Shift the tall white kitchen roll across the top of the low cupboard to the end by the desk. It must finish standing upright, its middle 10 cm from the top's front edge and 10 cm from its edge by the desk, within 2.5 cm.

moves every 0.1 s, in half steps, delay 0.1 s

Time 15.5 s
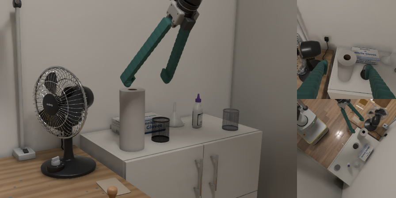C511 R497545567464577553583500556141e644432449

hold
hold
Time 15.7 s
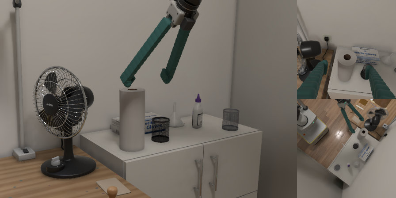C511 R497545567464577553583500556141e643432449

hold
hold
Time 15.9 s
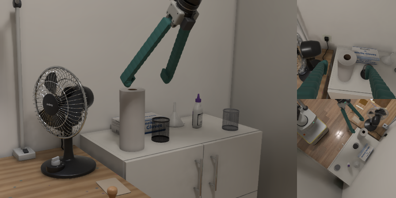C511 R497545567464577553583500556141e643432449

hold
hold
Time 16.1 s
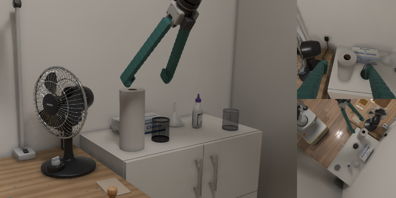C511 R497545567464577553583500556141e643432449

hold
hold
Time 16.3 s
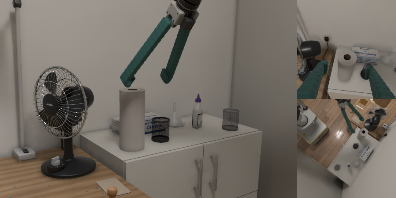C511 R497545567464577553583500556141e643432449

done
